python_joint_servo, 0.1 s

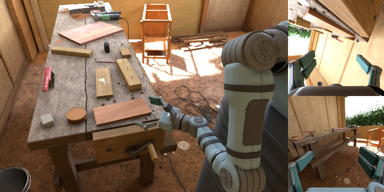R joints -15 34 67 -32 59 -121, 355 -296 831, 76 64 -7, 63 -77 -11, 120. L joints -34 7 116 -81 -45 -70, 302 389 888, 73 66 -14, -67 68 -29, 112. Torso joints 371. Camera -324 556 1449, 77 -21 -60, -26 -97 0
right.servo_j([-0.266, 0.595, 1.167, -0.558, 1.035, -2.113])
right.gripper.move(0.120)
left.servo_j([-0.594, 0.115, 2.027, -1.412, -0.779, -1.220])
left.gripper.move(0.112)
torso.move(0.371)

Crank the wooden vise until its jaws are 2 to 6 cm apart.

right.servo_j([-0.265, 0.594, 1.166, -0.559, 1.036, -2.114])
left.servo_j([-0.577, 0.067, 2.039, -1.364, -0.837, -1.175])
left.gripper.move(0.107)
